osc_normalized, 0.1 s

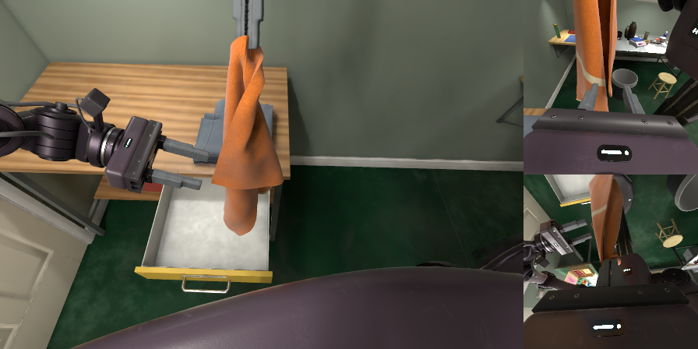R 409 -73 1411, -49 18 -85, -36 -93 2, 3. L 380 27 1219, -32 -89 -32, -94 34 0, 46. Base. Head -14 57. Camera 124 -16 1575, 52 -14 -84, -25 -97 0

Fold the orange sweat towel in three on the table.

[0.000, 0.000, 0.000, 0.000, 0.000, 0.000, 0.95, -0.008, -0.029, -0.006, 0.000, 0.000, 0.000, 0.19, 0.000, 0.000, 0.000, 0.000, 0.000]
